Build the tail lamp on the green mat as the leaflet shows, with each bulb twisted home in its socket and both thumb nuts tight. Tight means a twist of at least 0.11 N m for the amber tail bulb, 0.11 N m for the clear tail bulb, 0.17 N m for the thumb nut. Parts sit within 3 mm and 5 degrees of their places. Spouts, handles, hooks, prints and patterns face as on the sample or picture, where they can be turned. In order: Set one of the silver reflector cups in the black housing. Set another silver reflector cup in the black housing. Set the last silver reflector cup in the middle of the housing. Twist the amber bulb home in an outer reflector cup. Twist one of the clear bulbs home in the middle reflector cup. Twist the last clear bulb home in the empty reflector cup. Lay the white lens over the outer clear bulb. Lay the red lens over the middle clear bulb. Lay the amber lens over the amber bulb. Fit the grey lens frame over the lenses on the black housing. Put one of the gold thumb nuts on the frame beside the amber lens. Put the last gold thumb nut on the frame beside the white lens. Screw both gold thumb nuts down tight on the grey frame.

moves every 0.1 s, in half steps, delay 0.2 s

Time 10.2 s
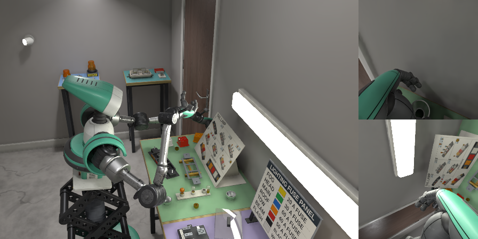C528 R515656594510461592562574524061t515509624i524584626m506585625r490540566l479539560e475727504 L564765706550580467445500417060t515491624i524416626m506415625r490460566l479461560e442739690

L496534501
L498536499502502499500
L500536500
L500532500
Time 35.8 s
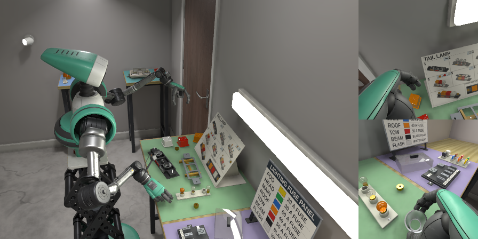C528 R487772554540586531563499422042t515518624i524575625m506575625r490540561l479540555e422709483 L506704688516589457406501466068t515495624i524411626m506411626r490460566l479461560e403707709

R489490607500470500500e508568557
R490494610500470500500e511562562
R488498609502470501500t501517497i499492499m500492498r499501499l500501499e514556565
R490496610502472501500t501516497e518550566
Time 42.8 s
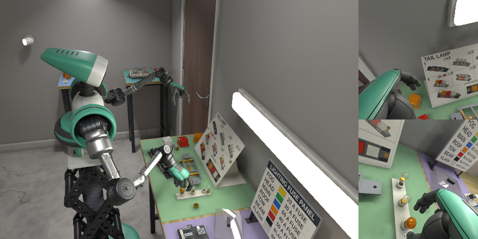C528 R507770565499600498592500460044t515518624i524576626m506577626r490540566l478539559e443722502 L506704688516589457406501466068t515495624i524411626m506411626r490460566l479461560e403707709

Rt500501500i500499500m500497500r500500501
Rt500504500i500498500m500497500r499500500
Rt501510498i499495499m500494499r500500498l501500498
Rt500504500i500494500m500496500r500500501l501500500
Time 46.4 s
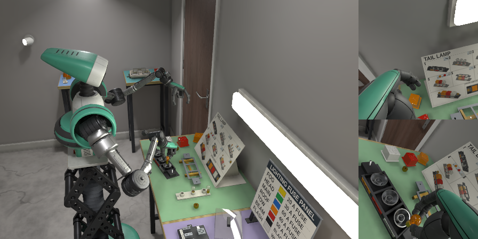C528 R486761620499600498558502581015t515532624i523563625m506563625r490543556l478542551e457722518 L506704688516589457406501466068t515495624i524411626m506411626r490460566l479461560e403707709

R477498556502460501500t503517494m500493497
R477498556502460501500t503518494m500492497
R477500556500462500500t502521492i499487496m500491496
R477500556500462500500t503524491i498486495m500489495
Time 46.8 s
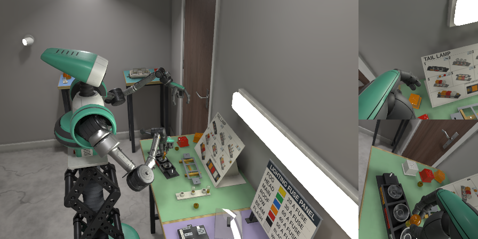C528 R480761633499600498529502596016t516532624i523563625m506563625r490543556l478542551e462721529 L506704688516589457406501466068t515495624i524411626m506411626r490460566l479461560e403707709

R477502556502462501500t503525490i498485495
R477504556502462501500
R475508555500462500500
R480518546500464500500
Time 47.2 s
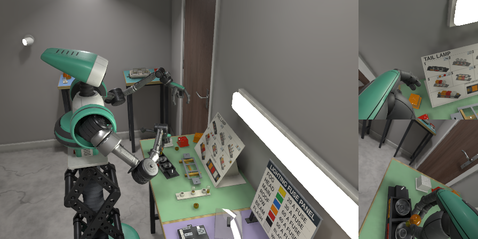C528 R475761645499600498502502600016t515532624i524563625m506562625r490543556l478542551e465720541 L506704688516589457406501466068t515495624i524411626m506411626r490460566l479461560e403707709

R486536531502466501500
R494536515502476501500
R497520503502488501500
Rt503522492i497487495m499491496
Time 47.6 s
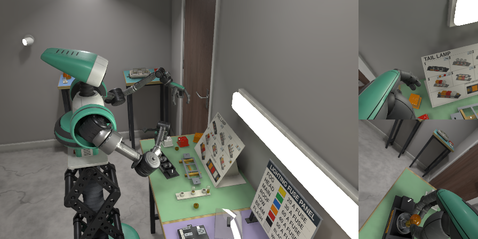C528 R472766653499600498478502598015t515532624i524562625m506563625r490543556l478542551e466720549 L506704689516589457406501466068t515495624i524411626m506411626r490460566l479461560e403707709

Rt502517494i498489496m499493497
R500498500
Rm500493497
hold
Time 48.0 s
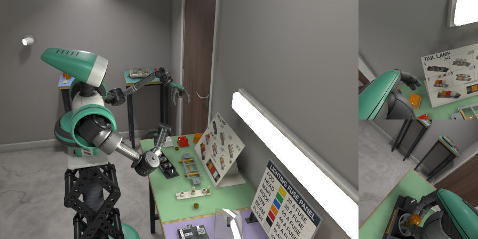C528 R471768654499600499473501596016t515532624i524563625m506562624r490543556l478542551e465720550 L506704688516589457406501466068t515495624i524411626m506411626r490460566l479461560e403707709

hold
R500498500
R499498502498500499500
hold
R500500500
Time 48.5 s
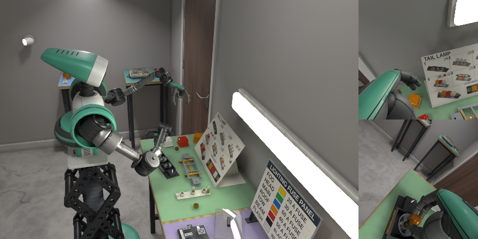C528 R472768654499600499473501596016t515532624i524562625m506562624r490543556l478542551e465720550 L506704688516589457406501466068t515495624i524411626m506411626r490460566l479461560e403707709

R501502498
R501510496503500503500
R501518496505500504500
R501524496503500503500
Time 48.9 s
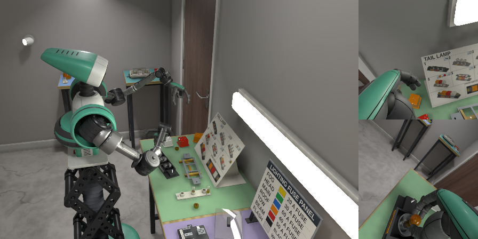C528 R471768654499600498473501596016t515532624i524562625m506562624r490543556l478542551e465720551 L506704688516589457406501466068t515495624i524411626m506411626r490460566l479461560e403707709

R499524498501500502500
R500516500
R500506500500506500500
R500502500500538500500t503520494
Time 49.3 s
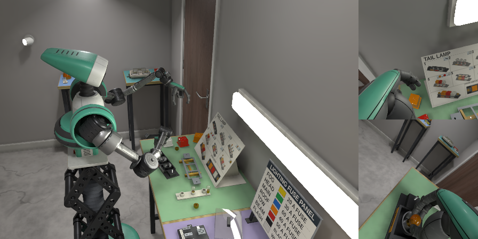C528 R471773653497600500473499596016t515531624i524562625m506562624r490543556l478542551e464722550 L506704688516589457406501466068t515495624i524411626m506411626r490460566l479461560e403707709

R500504500500572500500t503522492i497488496m500492497
R500504500500592500500t504525491i497486495m500491497
R500504500500596500500t504526490
R500504500500598500500m500491496
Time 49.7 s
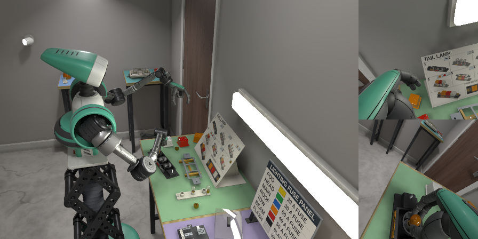C528 R471773653497600501507499600016t516531624i524562625m506562624r490543556l478542551e461724546 L506704688516589457406501466068t515495624i524411626m506411626r490460566l479461560e403707709

R500506500501598498500
R500506500499598498500
R500506500498598499500e441524564
R500506500498598499500
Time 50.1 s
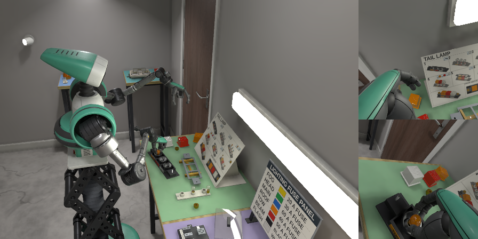C528 R471773653500600502575498566016t516531624i524562625m506561624r490543556l478542551e446736552 L506704688516589457406501466068t515495624i524411626m506411626r490460566l479461560e403707709

R498508501498596499500e472494579
R499508502498598499500e502474584
R500508500498592499500e515462582
R501506498498560499500e509472553
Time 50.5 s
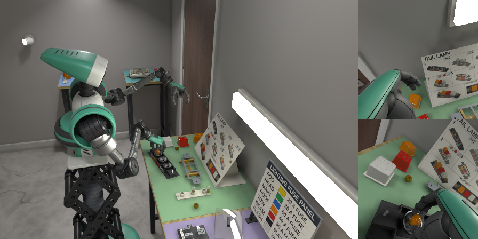C528 R470773654502600501599498512015t513532624i524562625m506563624r490543556l478542551e439736563 L506704688516589457406501466068t515495624i524411626m506411626r490460566l479461560e403707709

Rt513525490m499487495
R500506494
Rt517525490
Rt513519494i498491497m499490497
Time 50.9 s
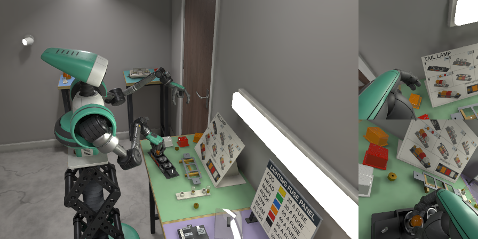C528 R471773654504600500598496478014t507533623i524559624m507564624r490543556l478542551e442731574 L506704689516589457406501466068t515495624i524411626m506411626r490460566l479461560e403707709

R500504494t504507499i499497499m499496499
R500502494t499500500i500501500m500501500e509496498
Rt500499500e511494499
Rt500498500i500502500m500501500
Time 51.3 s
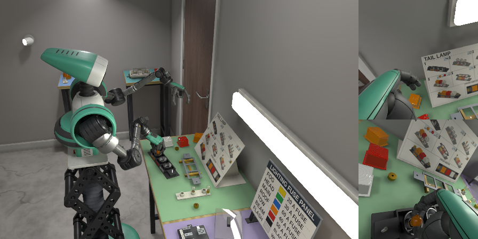C528 R471773654503600500598497478016t507532623i524560625m507565625r490543556l478542551e442731574 L506704689516589457406501466068t515495624i524411626m506411626r490460566l479461560e403707709

Rt501498500i499502500m500502500
R501496498t502493500i499506500m500506500r500499501l500499501
R501478498t505491500i500510500m500507500r500499502e514492502
R504458495t506493501i500509500r500498506l501498505e532482497
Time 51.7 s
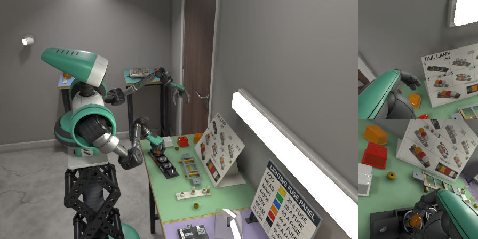C528 R471773653503600499597497478023t508528623i524565625m507568625r490543556l478542551e443730574 L506704688516589457406501466068t515495624i524411626m506411626r490460566l479461560e403707709

R524452474500492500500t505496501i500505500m499502500r500499504l501499504e562474468
R547458447499482502500r500499507l501498504e576474435
R564474425499476502500r500499505l501498503e567482409
R570486419499476502500t501500500r500499503e549488398
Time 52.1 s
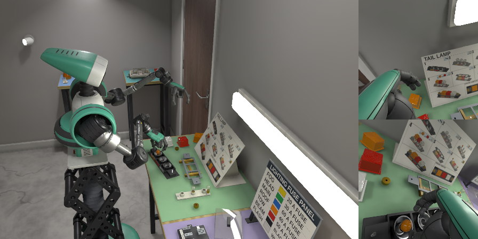C528 R476765648503600499599497483037t514521624i524573625m506573625r490541562l479539556e454726568 L506704689516589457406501466068t515495624i524411626m506411626r490460566l479461560e403707709

R573494417498476501500r500500502l500500502e538488394
R571496417498476501500
R573496417500476500500
R573496417500476500500l500501501
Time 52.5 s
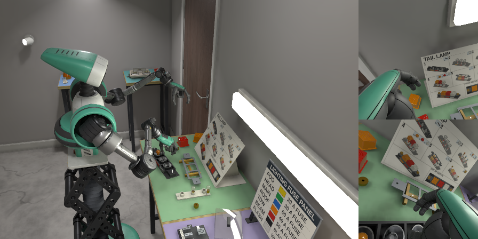C528 R491763631502600499600498501037t514521624i524573625m506573625r490540566l479538559e463723546 L506704688516589457406501466068t515495624i524411626m506411626r490460566l479461560e403707709

R573498417499476502500
R573498417499476502500
R573498417500474500500
R573496417500474500500
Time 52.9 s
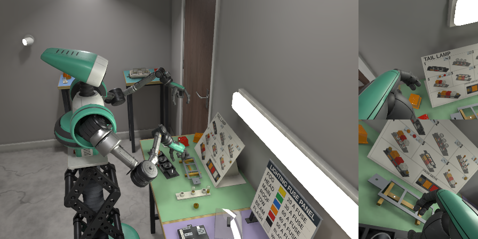C528 R506763613500600499598500519037t515521624i524573625m506573625r490540566l478539559e464717525 L506704688516589457406501466068t515495624i524411626m506411626r490460566l479461560e403707709

R571496417500476500500
R573496417500476500500
R573498417499476502500
R572498419499476502500
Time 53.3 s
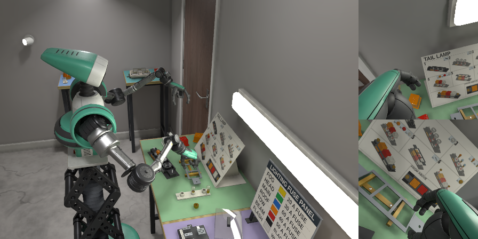C528 R519762598500600499594500534037t515521624i524573625m506573625r490540566l478539560e463711512 L506704688516589457406501466068t515495624i524411626m506411626r490460566l479461560e403707709

R572498419498476499500
R570502421498476499500
R558516432500478500500
R544528450500482500500
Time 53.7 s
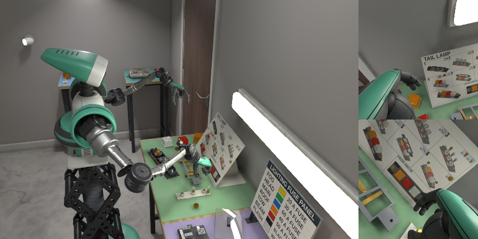C528 R534762580499600498586502551037t515521624i524573625m506573625r490540566l478539560e462704503 L506704688516589457406501466068t515495624i524411626m506411626r490460566l479461560e403707709

R523524473
hold
hold
R498500501
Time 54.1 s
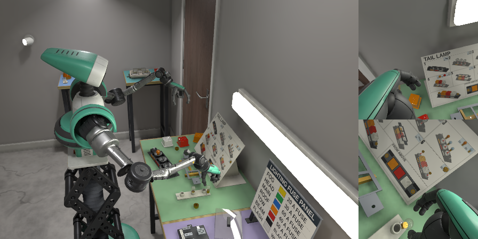C528 R542766571498600498581503559037t515521624i524573625m506573625r490540566l478539560e462702502 L506704688516589457406501466068t515495624i524411626m506411626r490460566l479461560e403707709

hold
hold
hold
R498502499
hold
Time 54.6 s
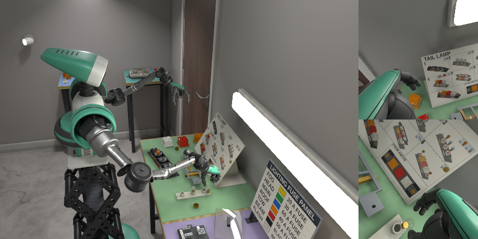C528 R541766572499600498581502559037t515521624i524573625m506573625r490540566l478539560e462702502 L506704688516589457406501466068t515495624i524411626m506411626r490460566l479461560e403707709

hold
R500498500
hold
R502506501
R502520501e503500503
R500532500
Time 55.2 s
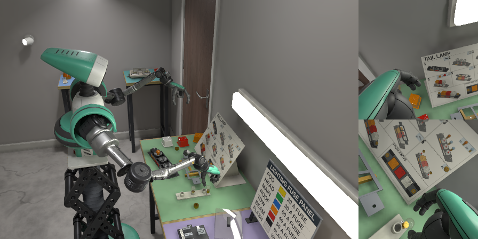C528 R541767572499600498581502559037t515521624i524573625m506573625r490540566l478539560e462702502 L506704688516589457406501466068t515495624i524411626m506411626r490460566l479461560e403707709

R501534498
R500526500501498498500
R500514500
R498504499500500500500
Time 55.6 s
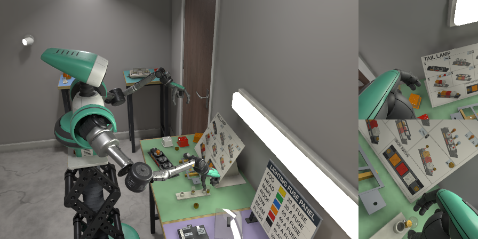C528 R542773571499600498581502559037t515521624i524573625m506573625r490540566l478539560e462704503 L506704688516589457406501466068t515495624i524411626m506411626r490460566l479461560e403707709

hold
R500498500
Rt500505500i500496500m500495500
Rt500511500i500490500m500490500
Rt500511500i500490500m500489500
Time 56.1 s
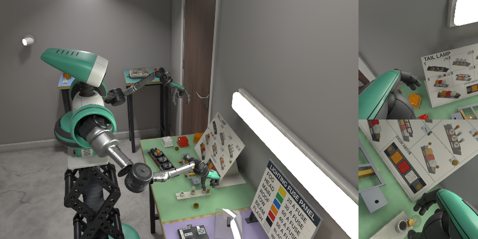C528 R541774571499600498580502560037t515521624i524573625m506573625r490540566l478539560e462704504 L506704688516589457406501466068t515495624i524411626m506411626r490460566l479461560e403707709

Rt500501500i500498500m500499500
Rt501506498i499498499m500498499r500500499l501500499
Rt502517494i498494498m500493497r500500497l501500497
Rt503527490i498487496m499487495
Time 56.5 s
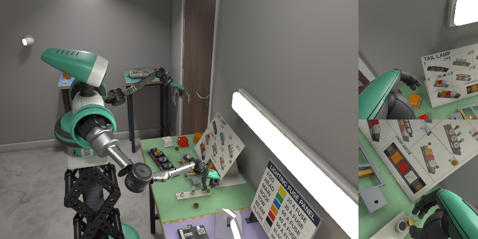C528 R542774571499600498580502560020t515529624i524564625m506564625r490540566l478539560e462704504 L506704688516589457406501466068t515495624i524411626m506411626r490460566l479461560e403707709

Rr500500497l501500497
R500488500t502523491i498487496r500500497
R500468500m500488495r500500497l500500498
R485454514500492500500r500500497l500500498
